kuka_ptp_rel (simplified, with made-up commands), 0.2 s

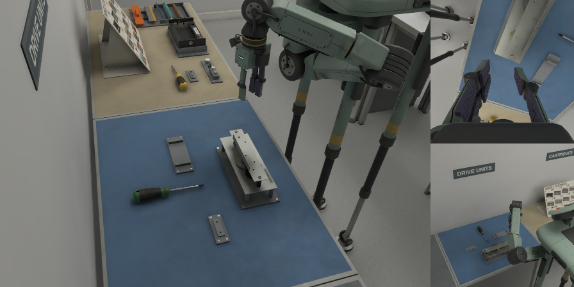R joints -104 111 52 125 50 105 33, 470 159 229, 0 0 -100, 92 39 0, 40. Torso joints 590. Base. Camera 831 999 814, -23 -72 -66, -96 28 2

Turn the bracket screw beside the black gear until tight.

END
